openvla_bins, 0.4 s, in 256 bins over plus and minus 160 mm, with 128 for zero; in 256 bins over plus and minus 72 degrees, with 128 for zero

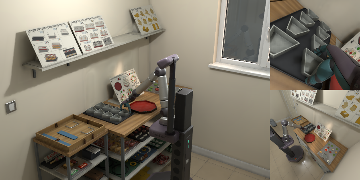R -92 201 3145, 0 93 37, -83 -21 52, 88, tips 15 -5 124, 24 98 125, 6 99 126, -10 40 66, -21 39 60. Base. Camera 1406, 0 -93 -37

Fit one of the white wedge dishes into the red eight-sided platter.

128 130 128 128 128 128 233 128 128 128 128 128 128 128 128 128 128 128 128 128 128 128 128 128 128
